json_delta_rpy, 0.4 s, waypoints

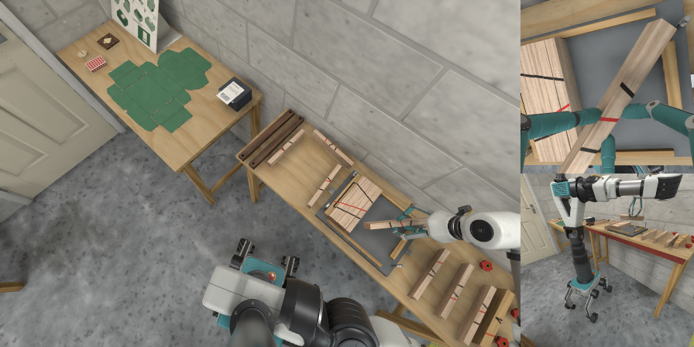R 392 -380 969, 15 21 -97, -89 -40 -22, 25, tips 0 -13 199, 18 12 200, -18 12 200. Base. Head 20 69. Camera 107 8 1784, 34 13 -93, 34 -94 -1

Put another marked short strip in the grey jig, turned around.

{"arm": {"position": {"x": 18.2, "y": 38.3, "z": -10.0}, "rotation": {"roll": -6.0, "pitch": -9.4, "yaw": 35.6}, "grip": 0.06, "thumb": {"thumb_x": 0.0, "thumb_y": 29.4, "thumb_z": -12.2}, "index": {"index_x": -10.4, "index_y": -24.0, "index_z": -7.2}, "middle": {"middle_x": 9.8, "middle_y": -23.7, "middle_z": -7.1}}, "base": {"forward": 0.0, "left": 0.2, "turn_left": 0.0}}
